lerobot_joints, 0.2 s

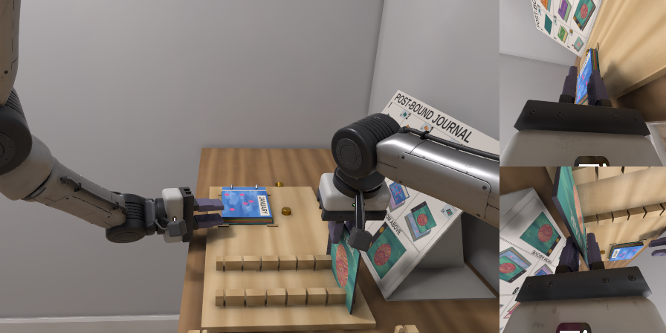R joints -27 12 -31 120 -14 -76 34, 222 -119 109, 31 0 -95, 0 100 0, 17. L joints 15 25 -60 56 -20 53 132, 383 88 56, 25 -97 -6, -10 4 -99, 21. Torso joints 663. Base. Camera -343 84 452, 92 -8 -38, -7 -100 3
{"right_j1.pos": -27.1, "right_j2.pos": 11.8, "right_j3.pos": -30.9, "right_j4.pos": 120.1, "right_j5.pos": -14.3, "right_j6.pos": -76.2, "right_j7.pos": 33.9, "right_grip.pos": 18, "left_j1.pos": 14.8, "left_j2.pos": 24.8, "left_j3.pos": -59.7, "left_j4.pos": 56.1, "left_j5.pos": -20.0, "left_j6.pos": 53.2, "left_j7.pos": 132.2, "left_grip.pos": 22, "t1.pos": 663.0, "forward.pos": 0.0, "left.pos": 0.0, "turn_left.pos": 0.0}

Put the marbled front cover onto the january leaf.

{"right_j1.pos": -27.1, "right_j2.pos": 11.8, "right_j3.pos": -30.9, "right_j4.pos": 120.1, "right_j5.pos": -14.4, "right_j6.pos": -76.2, "right_j7.pos": 33.9, "right_grip.pos": 0, "left_j1.pos": 14.8, "left_j2.pos": 24.7, "left_j3.pos": -59.7, "left_j4.pos": 56.0, "left_j5.pos": -20.0, "left_j6.pos": 53.3, "left_j7.pos": 132.2, "left_grip.pos": 22, "t1.pos": 663.0, "forward.pos": 0.0, "left.pos": 0.0, "turn_left.pos": 0.0}
